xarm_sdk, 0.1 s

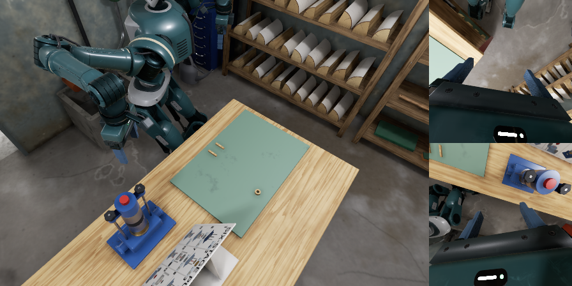R 105 -590 330, 0 0 -100, 2 -100 0, 80. L 271 98 273, 0 0 -100, 0 100 0, 110. Base. Camera 401 -994 937, -8 60 -79, 99 16 2
right.set_servo_cartesian([105.2, -590.1, 330.3, -179.9, -0.1, 0.9])
right.set_gripper_position(619)
left.set_servo_cartesian([271.3, 97.6, 272.7, -180.0, 0.0, -180.0])
left.set_gripper_position(850)
base.move(0.0, 0.0, 0.0)

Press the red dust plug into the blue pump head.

finish()
